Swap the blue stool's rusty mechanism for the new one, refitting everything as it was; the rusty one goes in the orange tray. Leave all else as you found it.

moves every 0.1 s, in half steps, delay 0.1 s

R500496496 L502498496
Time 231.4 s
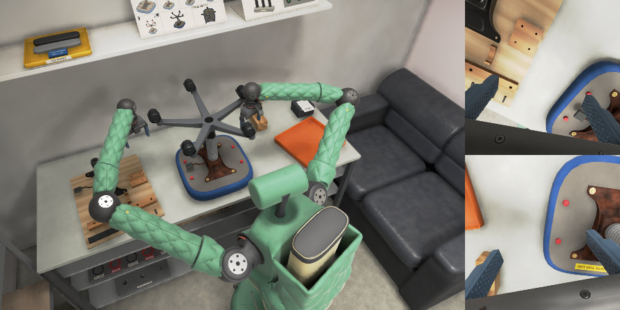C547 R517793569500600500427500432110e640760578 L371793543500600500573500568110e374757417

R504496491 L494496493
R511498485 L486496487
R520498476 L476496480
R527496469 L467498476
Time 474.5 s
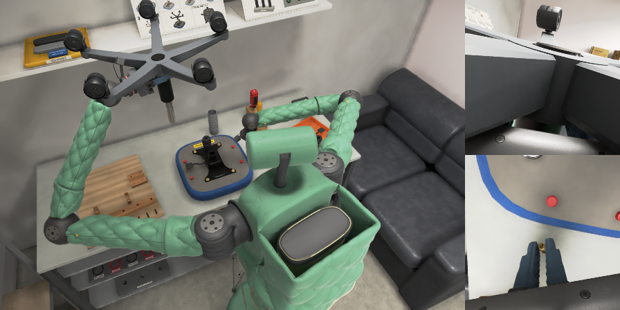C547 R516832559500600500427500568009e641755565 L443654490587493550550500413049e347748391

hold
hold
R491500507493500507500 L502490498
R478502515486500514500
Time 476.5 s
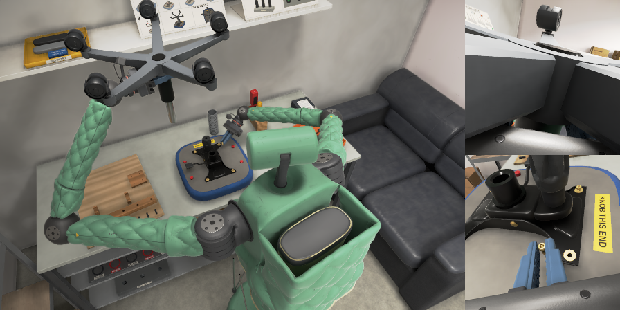C547 R476841585440553441430500571009e623784566 L443654490587493549550500413049e347748391

R500498500
R495500507
R488502515
R483504520
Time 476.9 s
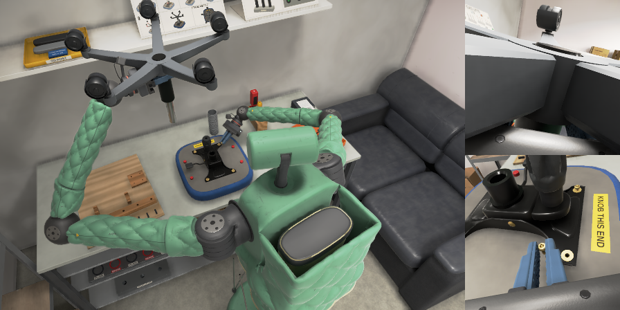C547 R475842586440553440430500571009e622785566 L443654490587493550550500413049e347748391

R481504522
R484506518
R490508513
R497510508
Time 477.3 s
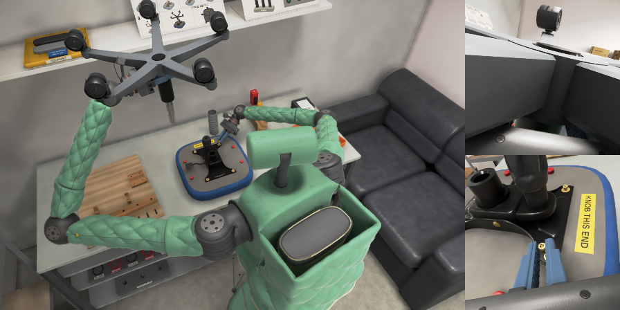C547 R471844590440553440430500571009e616786567 L443654490587493550550500413049e347748391

R500508502
R502504498
R502500498
hold
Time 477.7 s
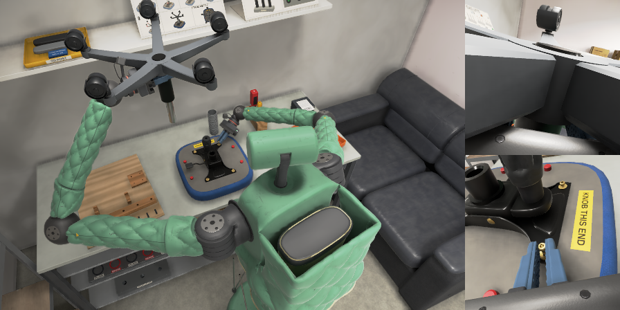C547 R470846591440553440430500571009e614788567 L443654490587493550550500413049e347748391

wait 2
R504498499
R504502499
R504504499
R502504498
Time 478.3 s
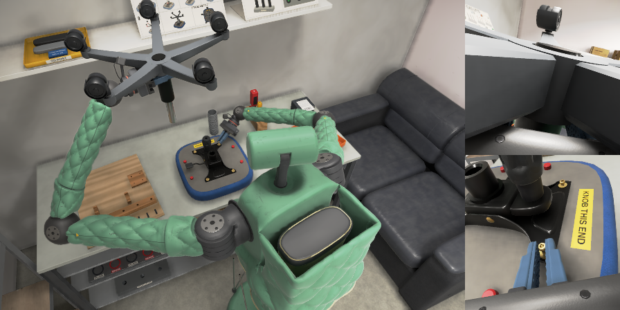C547 R470847591440553440430500571009e614788567 L443654490587493550550500413049e347748391

R502502498
R502496498
hold
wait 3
L506488497
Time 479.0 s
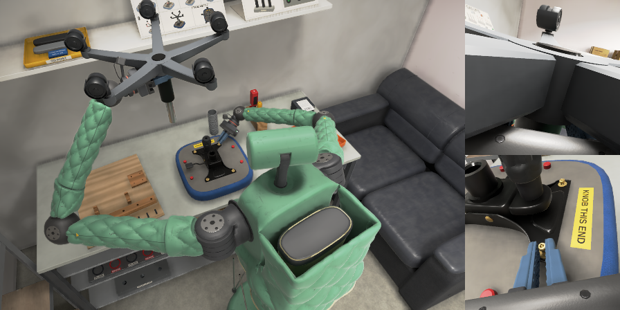C547 R470847591440553440430500571009e614788567 L443654490587493550550500413049e347748391

hold
hold
R504494499 L504488499
R504496499
R504500499
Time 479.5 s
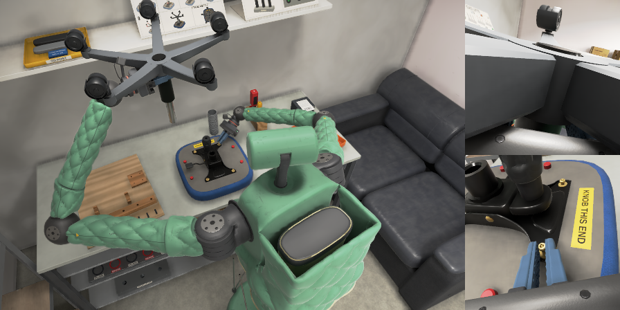C547 R470847591440553440430500571009e614788567 L443654490587493550550500413049e347748391

R502502498
R502496498
hold
hold
hold
